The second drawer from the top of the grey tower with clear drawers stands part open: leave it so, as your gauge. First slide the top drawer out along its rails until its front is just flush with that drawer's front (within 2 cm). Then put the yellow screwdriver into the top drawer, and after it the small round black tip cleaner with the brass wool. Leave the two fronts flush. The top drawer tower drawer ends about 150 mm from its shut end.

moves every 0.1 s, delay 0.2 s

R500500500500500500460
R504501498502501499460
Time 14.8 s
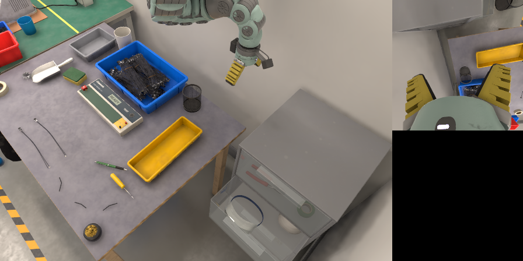C555 R539668422500600500430500429087e503622441

R509503495504502498460e512495501
R518505489508503496500e523493497
R527506484512505493460
R532506476514506491464
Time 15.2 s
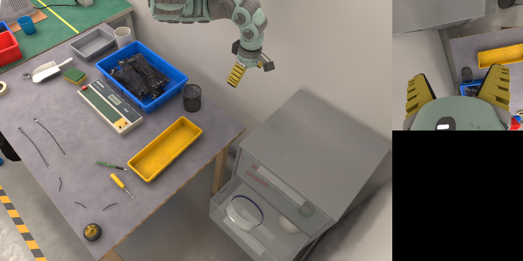C555 R541669421502600504428504430083e505621441

R531505472515507490500
R529503469515507488500
R527501466514507487500
R523498463514507486500
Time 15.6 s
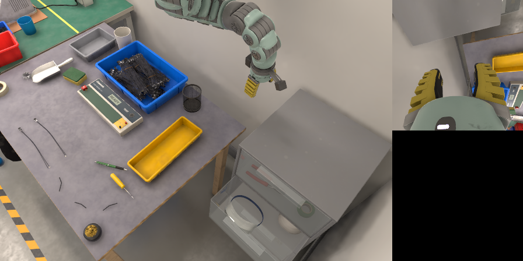C555 R553671411515596522425525439053e518620433

R519496460513508485500
R515494458512508484500
R511492456510508484500
R507490456509508484500
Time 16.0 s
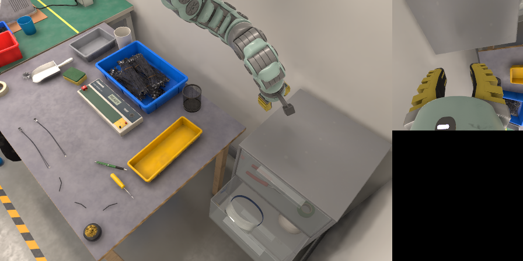C555 R562671396535586537427550454046e525621416

R502489457509509483500
R497488457508509482500
R493487458507509482500
R488485459506509482500
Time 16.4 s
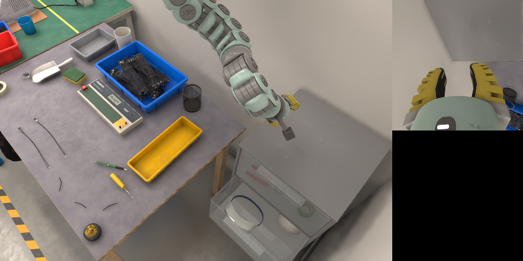C555 R564667379558570542436571469046e524623398

R484484461505509482500
R481484463504510483500
R479484467503510483500e466513480
R476484471502510483500e462517486
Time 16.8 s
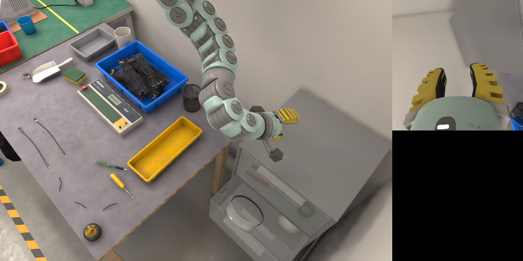C555 R559661363578550538453586482046e514625384

R472483473501510483500e461517490
R470481475500510482500e463513493
R469481479500510483500e466512497
R472484485500509485500e472510501
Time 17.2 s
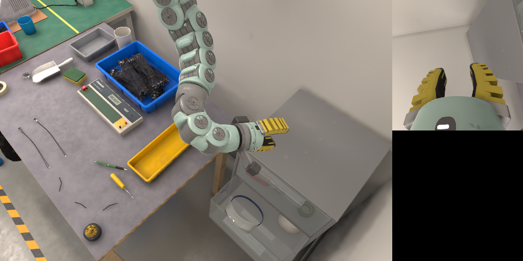C555 R549654351592530527472596489046e500630377

R479488490499507489500e479508503
R488493494499504493500e487505502
R495497498e494502501
R499499499500501498500
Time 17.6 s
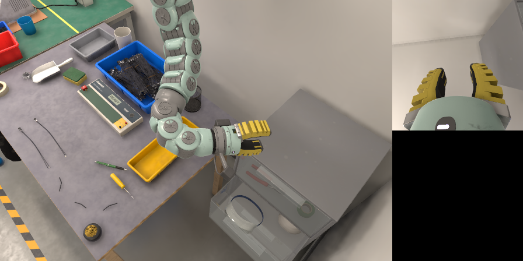C555 R538649346598513516489599491046e489634377

hold
R500500500500500500500
hold
R500501500
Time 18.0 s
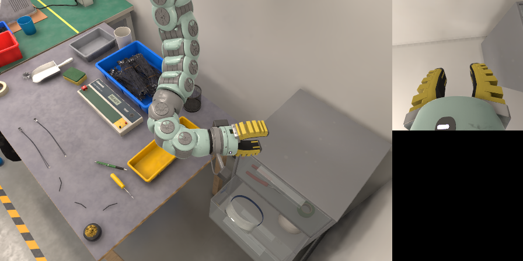C555 R538648345598510515491599491046e487635377

R501505500e500505500
R500510500e500510500
R500514501e501515500
R499517500e501518500
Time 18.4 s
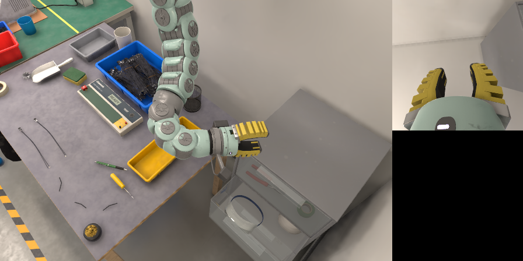C555 R538650345598511515491599491046e487635377

R500521500e500522500
R500526500e499524500
R501529500e498524499
R500527500e499523499
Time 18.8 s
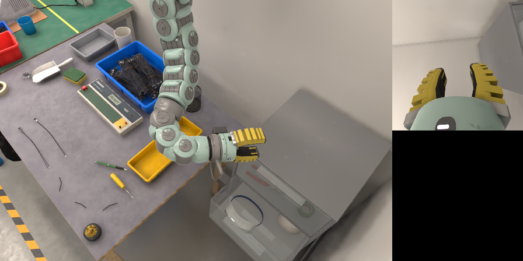C555 R538657345598511515491599491046e487643377

R500523500e500522500
R500522500e500522501
R500522500e500522500
R500523500e500522500
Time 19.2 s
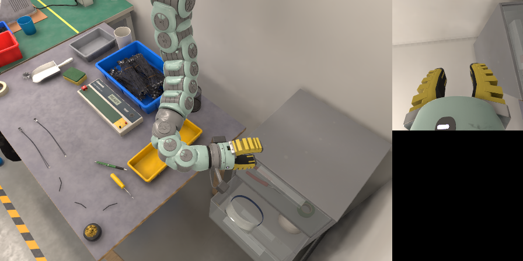C555 R538668345598511515491599491046e487652377

R500522500e500522500
R500521500e500522501
R500521500e500522500
R500522500e500522500
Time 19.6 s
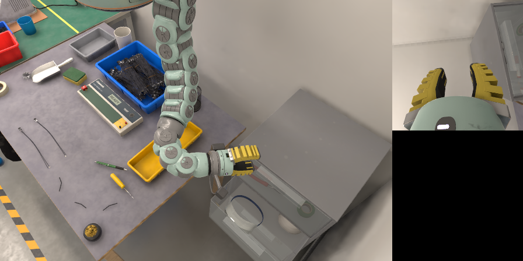C555 R538677345598511515491599491046e486661377

R500521500e500522500
R499522500e500522500
R500522500e500522500
R500522500e500522500
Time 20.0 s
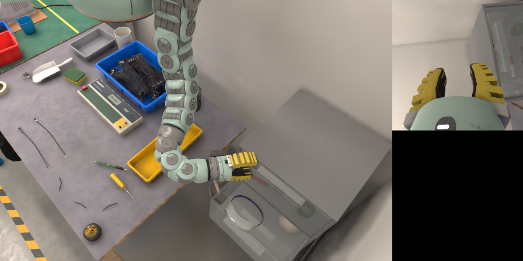C555 R538685345598511515491599491046e486670377

R500522500e500522500
R500522500e500522500
R500521500e500522500
R500521500e500522500
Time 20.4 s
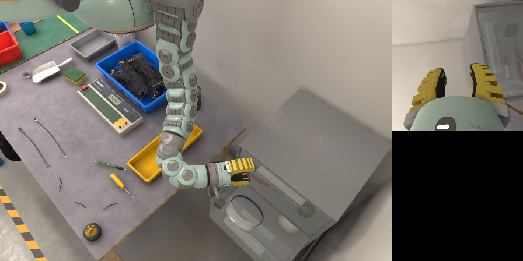C555 R538695345598511515491599491046e486679377

R500523500e500522500
R500522500e501522500
R500522500e500523500
R500522500e500523501
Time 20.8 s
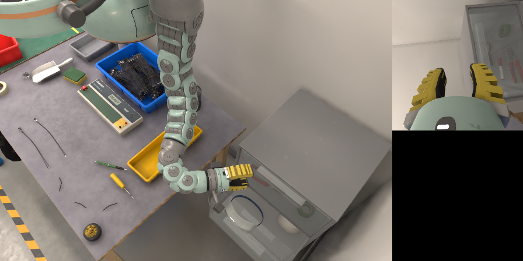C555 R538704345598511515491599491046e486687377

R500523500e500523500
R500523500e500523500
R500523500e500523500
R500523500e500523500
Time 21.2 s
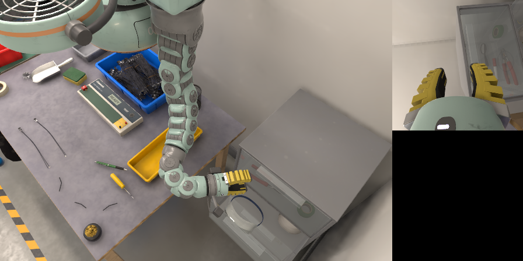C555 R538713345598511515491599491046e487697377

R500523500e500523500
R500521500e501522501
R500517500e502521501
R500512500e502517501
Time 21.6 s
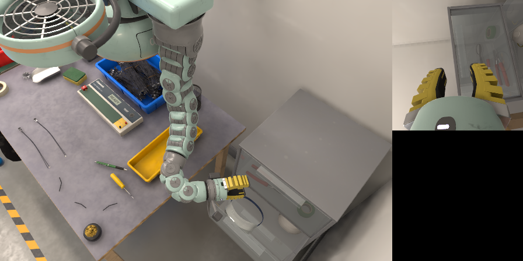C555 R538722345598511515491599491046e486706377

R500508500e501510500
hold
hold
hold
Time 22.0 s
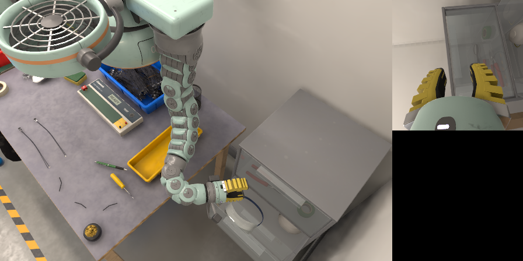C555 R538726345598511515491599491046e487713377

hold
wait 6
R505501503
R512501507e506505509
R521501513e511507515
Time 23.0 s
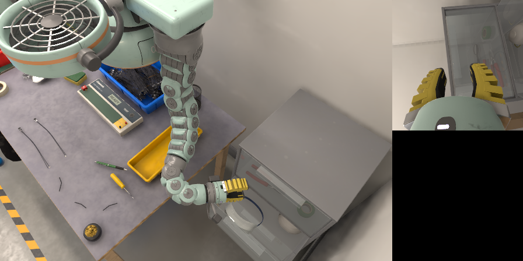C555 R538726345598511515491599491046e487713377

R526502517e513508518
R528502517500501500500e514506519
R526502516500501500500e512505518
R522501513e510503514
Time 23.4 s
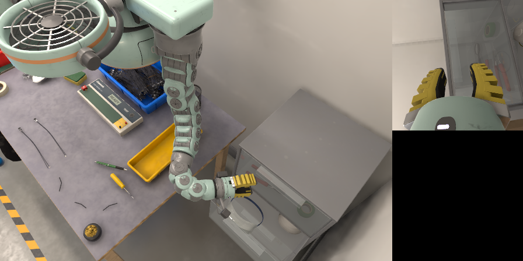C555 R546727350598511515491599491046e491715382

R518501511e509503511
R514500509
R510501507
R506500504
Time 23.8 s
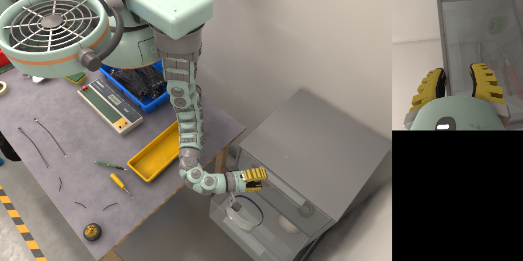C555 R555727355598511515491599491046e495716387

hold
hold
R500500499500500500465
hold
hold
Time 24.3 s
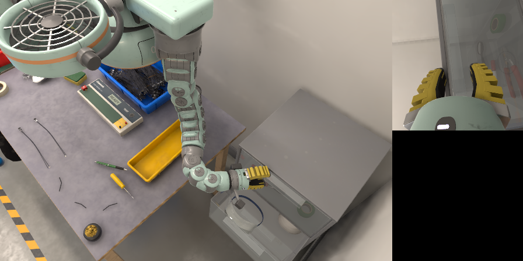C555 R557727357598511515491599491046e497717389

hold
hold
hold
hold
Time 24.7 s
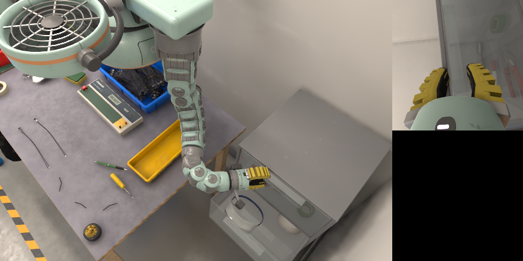C555 R557727357598511514491599491031e497717389

hold
R500501500
R497501496
R492501492
